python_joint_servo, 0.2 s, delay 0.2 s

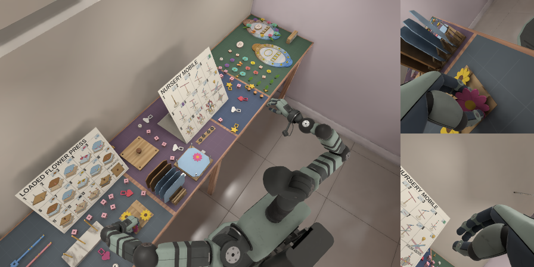R joints 152 101 86 138 71 14 -55, 422 -370 389, 71 0 -71, 71 0 71, 8, tips 12 29 105, 19 50 106, 5 49 105, -8 34 55. L joints 124 56 2 75 -3 -57 -119, 447 442 23, 0 0 -100, -24 97 0, 14, tips 13 -25 104, 20 -51 105, 5 -51 105, -8 -34 56. Torso joints 671. Base. Camera 29 432 1407, 40 -36 -84, -62 -78 4
right.servo_j([2.658, 1.761, 1.509, 2.410, 1.247, 0.252, -0.965])
right.gripper.move(0.008)
right.move_thumb(0.012, 0.029, 0.105)
right.move_index(0.019, 0.050, 0.106)
right.move_middle(0.005, 0.049, 0.105)
right.move_ring(-0.008, 0.034, 0.055)
left.servo_j([2.159, 0.983, 0.033, 1.304, -0.053, -0.991, -2.072])
left.gripper.move(0.014)
left.move_thumb(0.013, -0.025, 0.104)
left.move_index(0.020, -0.051, 0.105)
left.move_middle(0.005, -0.051, 0.105)
left.move_ring(-0.008, -0.034, 0.056)
torso.move(0.671)
base.move(0.000, 0.000, 0.000)

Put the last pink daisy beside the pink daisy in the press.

right.move_middle(0.004, 0.049, 0.105)
left.servo_j([2.158, 0.989, 0.028, 1.288, -0.058, -1.007, -2.077])
left.gripper.move(0.000)
left.move_thumb(0.013, -0.032, 0.105)
left.move_index(0.020, -0.043, 0.105)
left.move_middle(0.005, -0.043, 0.105)
